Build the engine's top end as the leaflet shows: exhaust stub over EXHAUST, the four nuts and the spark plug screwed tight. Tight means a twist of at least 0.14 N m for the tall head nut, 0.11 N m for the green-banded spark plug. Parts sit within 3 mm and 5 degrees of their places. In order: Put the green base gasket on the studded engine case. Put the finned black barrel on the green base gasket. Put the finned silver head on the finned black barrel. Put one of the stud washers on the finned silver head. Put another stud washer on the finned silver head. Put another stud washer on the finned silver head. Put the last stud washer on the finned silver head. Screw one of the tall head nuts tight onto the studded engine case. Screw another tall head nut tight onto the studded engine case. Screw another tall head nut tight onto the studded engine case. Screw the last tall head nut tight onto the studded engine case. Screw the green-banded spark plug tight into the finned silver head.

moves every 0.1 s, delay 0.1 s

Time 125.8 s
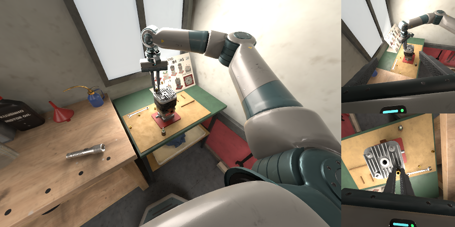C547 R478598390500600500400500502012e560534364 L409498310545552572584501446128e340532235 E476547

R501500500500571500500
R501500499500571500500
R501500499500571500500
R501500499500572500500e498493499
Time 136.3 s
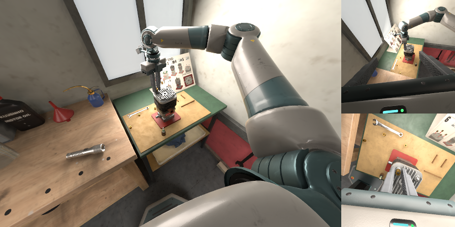C547 R478599390500600500558500581021e559529363 L409498310545552572584501446128e340532235 E476547

R501499500500429500500
R501499499500429500500
R501499499500428500500
R501499499500428500500e498506501
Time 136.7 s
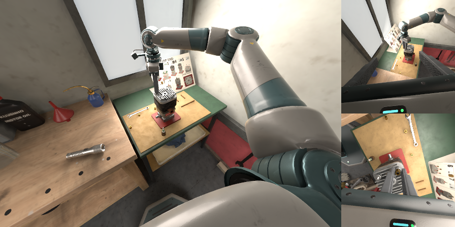C547 R478599390500600500472500596021e560532364 L409498310545552572584501446128e340532235 E476547

R501499499500428500500
R501499499500429500500
R501499499500429500500
R501500499500429500500
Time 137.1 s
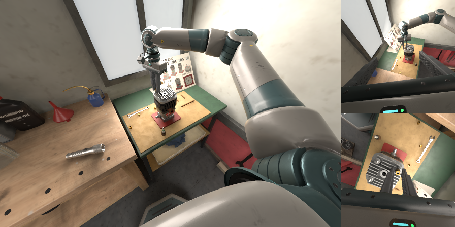C547 R478599390500600500411500546021e560534364 L409498310545552572584501446128e340532235 E476547

R501500499500429500500
R502499499500428500500e497504501
R502499499500432500500
R501499499500451500500
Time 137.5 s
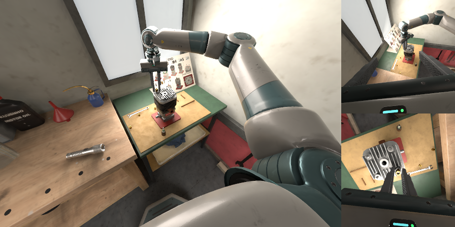C547 R478599390500600500405500469021e560535364 L409498310545552572584501446128e340532235 E476547

R501499499500473500500
R501499500500489500500
hold
hold
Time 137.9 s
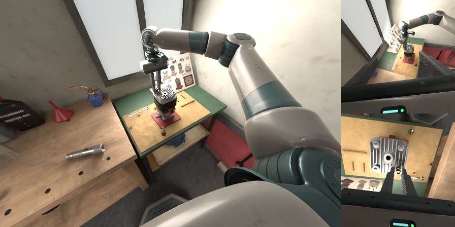C547 R478599390500600500415500447021e560536364 L409498310545552572584501446128e340532235 E476547

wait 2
R501499498500500500485
R501499498500504500500
R501499499500521500500
R501499499500541500500
